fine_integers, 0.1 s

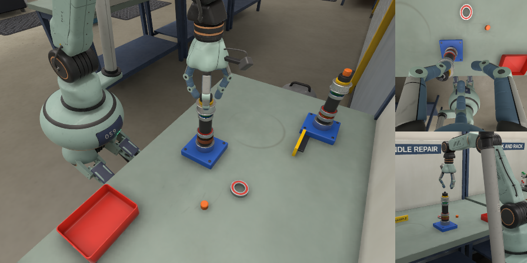R 502 -31 270, 0 0 -100, -59 -81 0, 46, tips 0 -31 147, 27 15 147, -27 15 146. Base. Camera 708 -458 597, -35 64 -68, 88 48 0
50154,-3148,27002,-29877,9668,9,4580,0,-3084,14672,2677,1536,14656,-2685,1549,14649,0,0,0

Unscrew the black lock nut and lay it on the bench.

48639,-102,28502,-27074,15904,140,4620,0,-3026,14668,2704,1557,14665,-2696,1551,14643,2,0,0
